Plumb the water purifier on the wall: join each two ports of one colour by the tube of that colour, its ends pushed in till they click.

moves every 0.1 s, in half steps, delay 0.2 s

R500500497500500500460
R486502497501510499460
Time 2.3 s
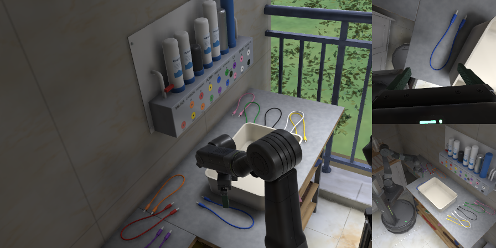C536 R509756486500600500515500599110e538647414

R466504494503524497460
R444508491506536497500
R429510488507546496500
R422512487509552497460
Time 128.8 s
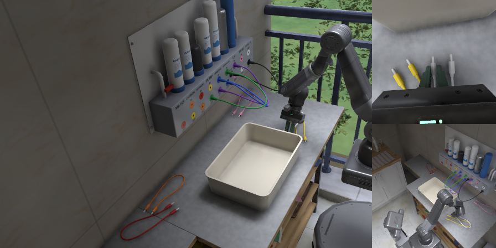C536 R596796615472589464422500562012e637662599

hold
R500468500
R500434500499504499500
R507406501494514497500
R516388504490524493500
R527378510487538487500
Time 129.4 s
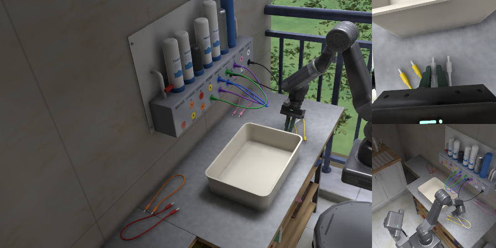C536 R597784616471589464425502566012e646656592

R531376512487548484500
R527376510493540487500
R515376507503524489500
R496376504511506492500
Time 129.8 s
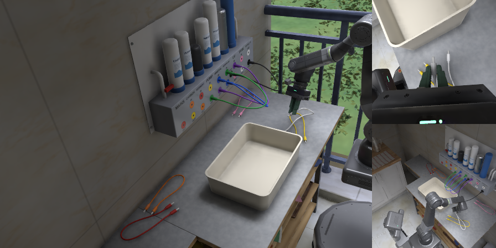C536 R602760618469589466446513583012e660649582

R477378503520494495500
R460384514528494497500
R447390526533500499500
R436396540538506499500
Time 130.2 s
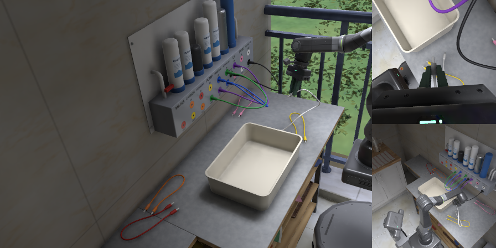C536 R598730620472594481450503587012e674644567

R430402552544514499500
R427414560538532502500
R429432564527550507500
R440464559511564514500
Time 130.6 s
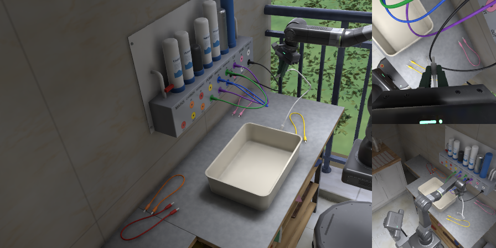C536 R584708631474596512462478590012e671645566

R456494549496570521500
R469516539486568525500
R473526535480564528500
R467536538480560528500
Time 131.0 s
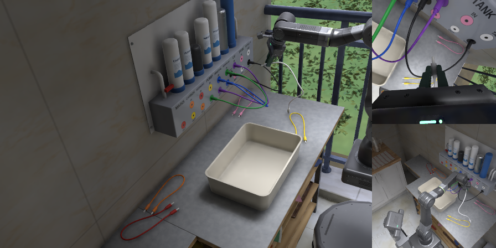C536 R573705642471592525513478597012e663646571

R459542543481554527500
R450540543486538520500
R452534539490522513500
R460526531496510507500
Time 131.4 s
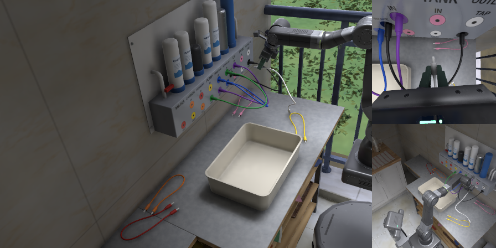C536 R564713651464590525552497585012e655649577

R472518520
R486508508500502500500
hold
hold
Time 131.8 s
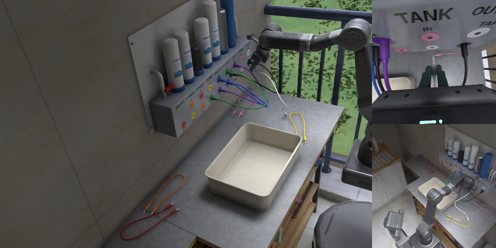C536 R557718657462589525556500583012e649652581

hold
hold
hold
R490498507
R480498514
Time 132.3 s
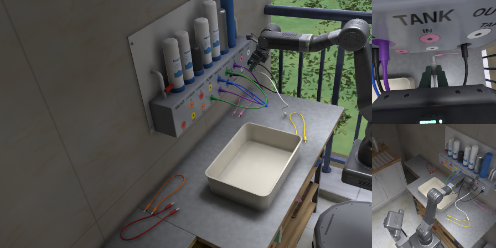C536 R557718657463589525556500583012e648652581

R480500514
R486498508
R490496507
R491498506
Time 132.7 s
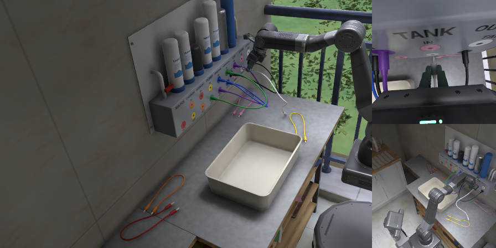C536 R553718659463589525556500583012e644654584

R490498507501500501500
R489498508
R490498507
hold
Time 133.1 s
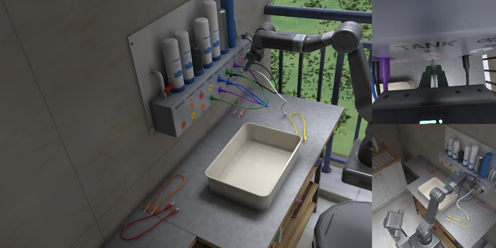C536 R551718661463589525556500583012e642655585

hold
R486498508503500506500
R479498515
R472496520504500507500
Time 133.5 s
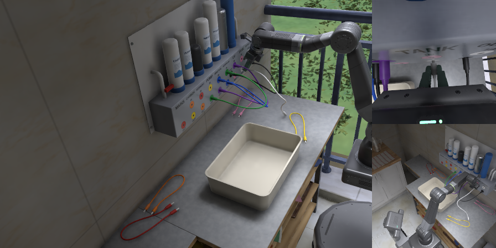C536 R551718661463589525556500583012e641656586

R467498521507500510500
R472496520
hold
hold
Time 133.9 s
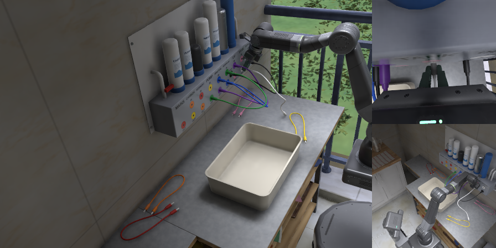C536 R550718662463589525556500583012e639657587

R489498508506500506500
R504498499503500503500
R507498496501500501500
R509498494
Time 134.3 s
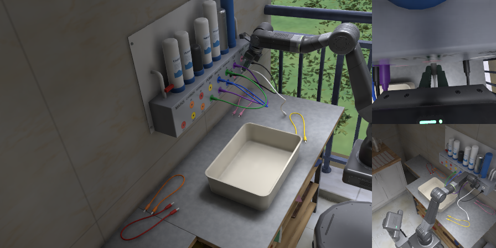C536 R550718662463589525556500583012e640656586

hold
hold
R504498499500500500516
R501498499
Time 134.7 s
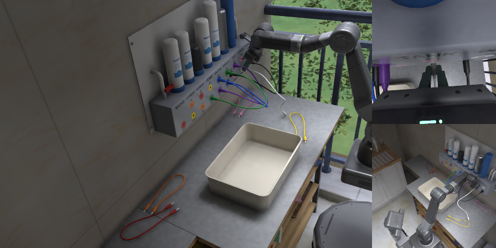C536 R550718662462589526556500583012e641655586

R500498500
hold
hold
hold
